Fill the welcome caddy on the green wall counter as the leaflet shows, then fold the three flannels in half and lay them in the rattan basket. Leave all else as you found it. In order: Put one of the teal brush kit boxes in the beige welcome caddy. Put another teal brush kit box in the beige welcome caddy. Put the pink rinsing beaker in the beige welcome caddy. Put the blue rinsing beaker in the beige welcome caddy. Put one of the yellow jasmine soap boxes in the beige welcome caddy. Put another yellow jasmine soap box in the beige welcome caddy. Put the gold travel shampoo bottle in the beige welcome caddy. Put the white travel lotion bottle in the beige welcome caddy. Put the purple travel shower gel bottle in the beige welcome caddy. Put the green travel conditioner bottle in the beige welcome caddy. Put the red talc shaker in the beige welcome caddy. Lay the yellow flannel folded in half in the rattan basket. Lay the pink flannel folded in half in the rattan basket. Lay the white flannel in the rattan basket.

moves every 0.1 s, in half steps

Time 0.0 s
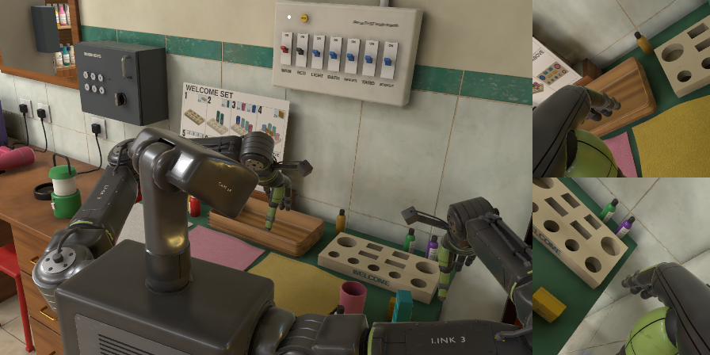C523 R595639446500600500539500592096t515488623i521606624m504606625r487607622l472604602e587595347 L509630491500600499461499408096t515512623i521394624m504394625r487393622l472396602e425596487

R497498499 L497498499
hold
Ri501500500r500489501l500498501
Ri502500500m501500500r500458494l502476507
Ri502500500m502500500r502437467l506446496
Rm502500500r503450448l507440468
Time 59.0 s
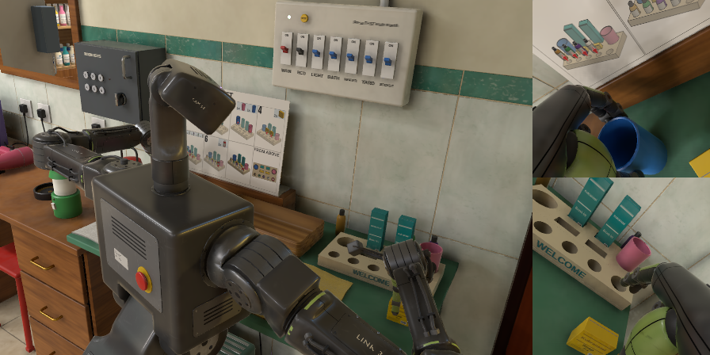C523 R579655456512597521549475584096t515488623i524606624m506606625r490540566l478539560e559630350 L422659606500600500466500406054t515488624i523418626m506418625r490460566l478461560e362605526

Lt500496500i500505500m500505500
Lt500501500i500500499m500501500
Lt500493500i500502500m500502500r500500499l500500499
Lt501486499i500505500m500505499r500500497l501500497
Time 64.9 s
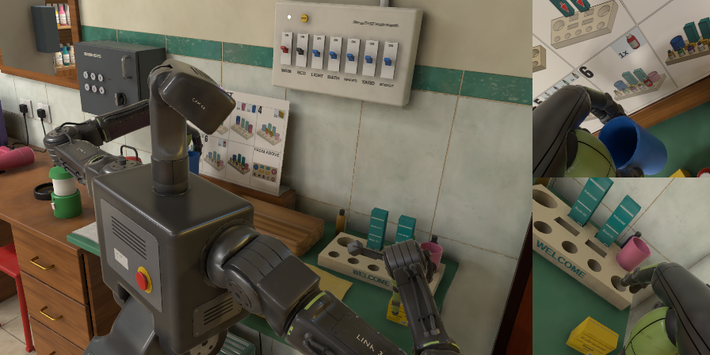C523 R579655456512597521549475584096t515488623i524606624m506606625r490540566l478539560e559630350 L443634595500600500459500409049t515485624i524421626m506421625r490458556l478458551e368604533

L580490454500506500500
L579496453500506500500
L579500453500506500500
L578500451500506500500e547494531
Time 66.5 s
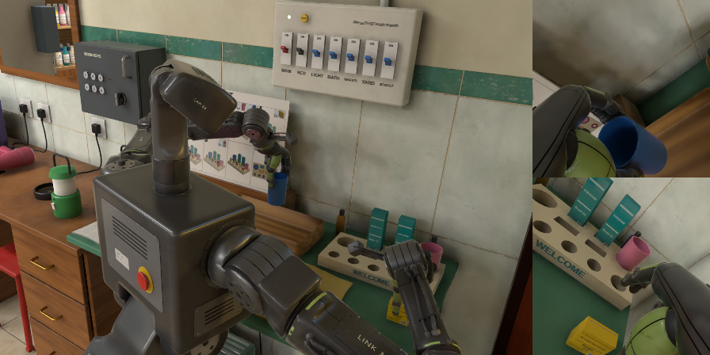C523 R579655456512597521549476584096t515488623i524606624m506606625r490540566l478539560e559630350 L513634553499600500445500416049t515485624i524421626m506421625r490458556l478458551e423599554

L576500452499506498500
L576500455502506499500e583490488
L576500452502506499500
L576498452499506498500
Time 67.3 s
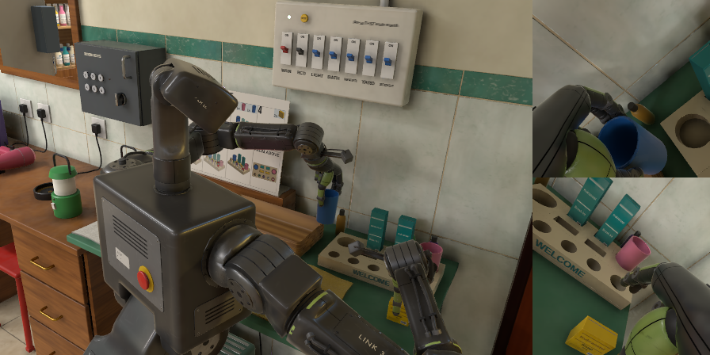C523 R580655456512597521549475583096t515488623i524606624m506606625r490540566l478539560e559629350 L547638534499600499438499422049t515485624i524421626m506421625r490458556l478458551e459598546

L569532466499506498500
L564538470499506498500
L548536478
L528534488
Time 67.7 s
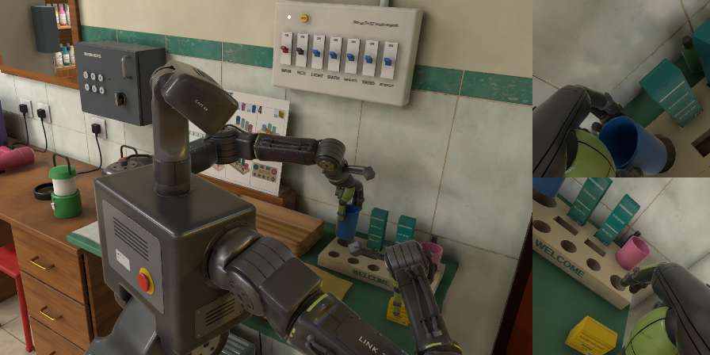C523 R580655456512597521549475583096t515488623i524606624m506606625r490540566l478539560e559630350 L560647528499600498435498424049t515485624i524421626m506421625r490458556l478458551e471602539

L511518498
hold
hold
hold
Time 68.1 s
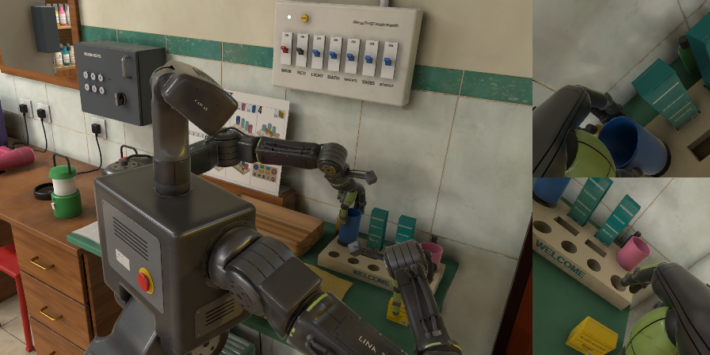C523 R579655456512597521549475584096t515488623i524606624m506606625r490540566l478539560e559630350 L561648528500600498435499424049t515485624i524421626m506421625r490458556l478458551e472603538

L497498499
hold
L496498501
L494498502
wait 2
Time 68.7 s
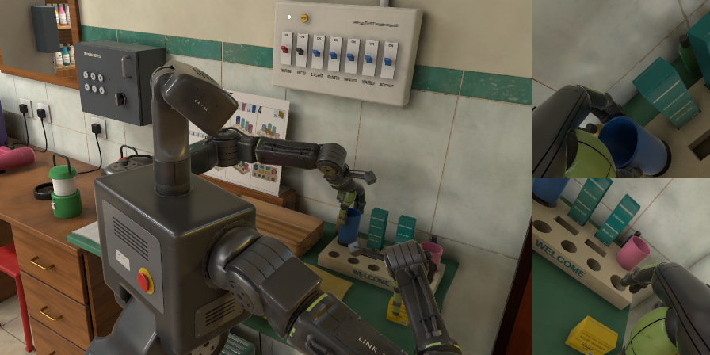C523 R580655456512597521549475584096t515488623i524606624m506606625r490540566l478539560e559630350 L561649528500600498435499424049t515485624i524421626m506421625r490458556l478458551e472603538

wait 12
L496500501501500497500
L494504499
L496506501
L497506499
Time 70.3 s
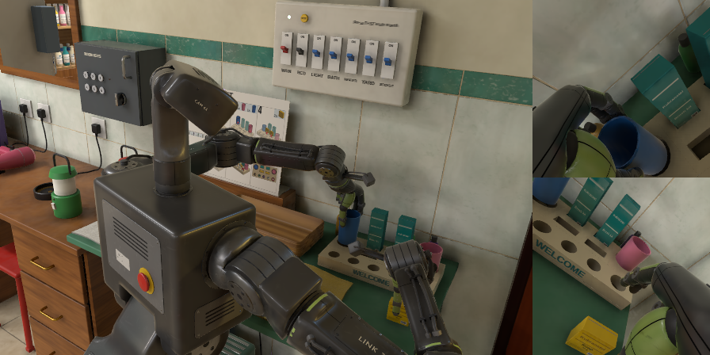C523 R580655456512597521549475584096t515488623i524606624m506606625r490540566l478539560e559630350 L560650528501600499435500424049t515485624i524421626m506421625r490458556l478458551e471604538

L497506499
L497506499
L497506499
L496508501
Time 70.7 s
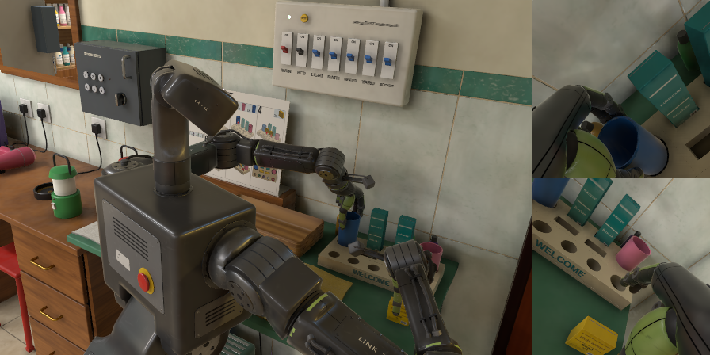C523 R580655456512597521549475584096t515488623i524606624m506606625r490540566l478539560e559630350 L560651528501600499435499424049t515485624i524421626m506421625r490458556l478458551e471605538

L496510501
L497510499
L498508501
L498508501
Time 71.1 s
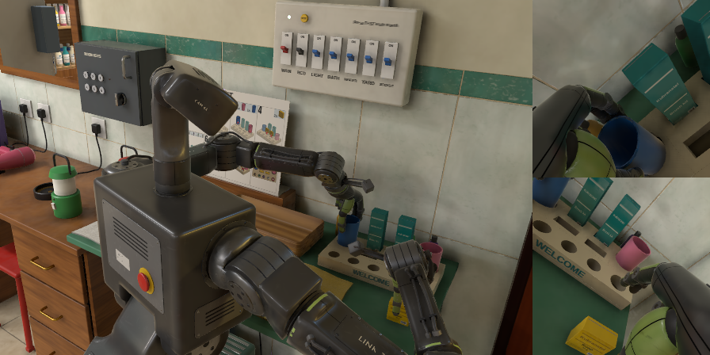C523 R580655456512597521549475584096t515488623i524606624m506606625r490540566l478539560e559630350 L560654528501600499435499424049t515485624i524421626m506421625r490458556l478458551e471607538

L497508499
L497508499
L496510501
L496510501
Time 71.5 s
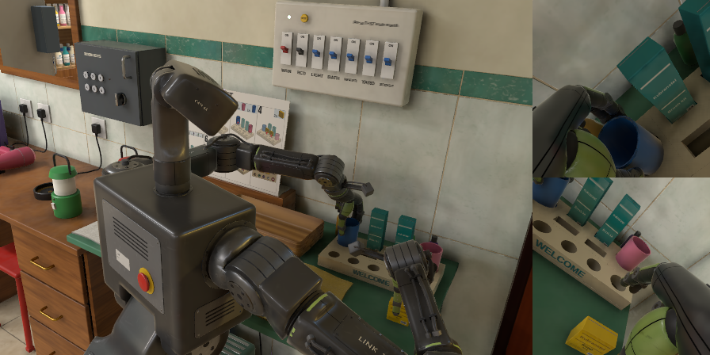C523 R580655456512597521549475584096t515488623i524606624m506606625r490540566l478539560e559630350 L560656528501600499435499424049t515485624i524421626m506421625r490458556l478458551e471608538

L497508499
L497508499
L497498499
hold
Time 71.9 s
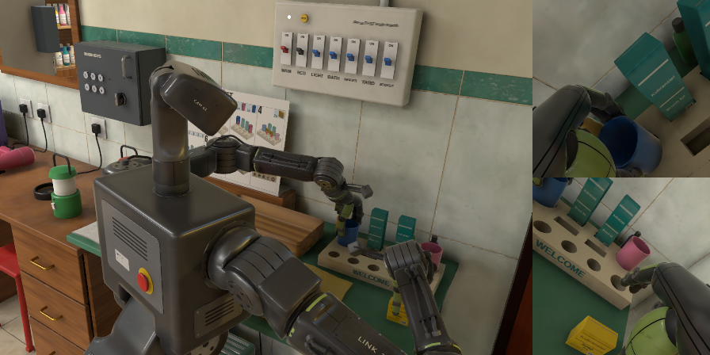C523 R579655456512597521549475584096t515488623i524606624m506606625r490540566l478539560e559630350 L560657528501600499435500424049t515485624i524421626m506421625r490458556l478458551e471609539

L498498501
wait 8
Lt501489499i499506499m500505499
Lt500498500i500501500m500501500
Lt500502500i500498500m500498500
Lt500503500i500496500m500496500
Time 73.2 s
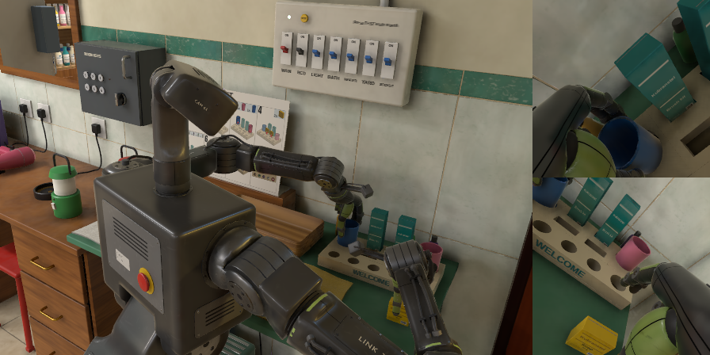C523 R580655456512597521549475584096t515488623i524606624m506606625r490540566l478539560e559630350 L560657528501600499435500424052t515487624i524420626m506420625r490458556l478458551e471609539

Lt500507500i500492500m500492500r500501501l500501501
Lt500510500i500491500m500491500r501503503
Lt500507500i500494500r500501506l501502505
Lr500501505l501501504
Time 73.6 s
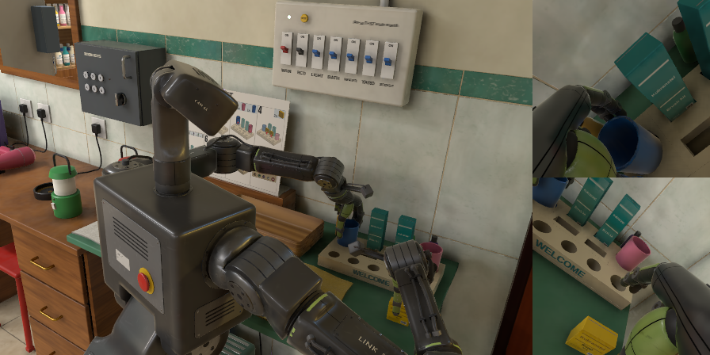C523 R580655456512597521549475584096t515488623i524606624m506606625r490540566l478539560e559630350 L560657528501600499435499424070t515496625i524411626m506411625r490460559l478460553e471609539

L497490499
L497470499r500500502l500500502
L491452501t500510500i500490500m500490500r500500502
L476442507500498500500t500516499i500485499m500483500r500500502l500500502
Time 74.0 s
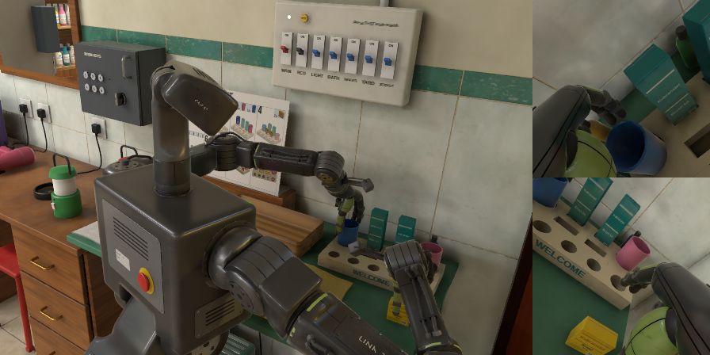C523 R580655456512597521549475584096t515488623i524606624m506606625r490540566l478539560e559630350 L560652528501600499435500424076t515499625i524407626m506408626r490460563l478461557e471606539

L457444514500494500500r500500502
L435460521500490500500i500494499r500500502l500500502
L421474526500488500500e443482533
Re500500500 L416478529501486502500l501500501
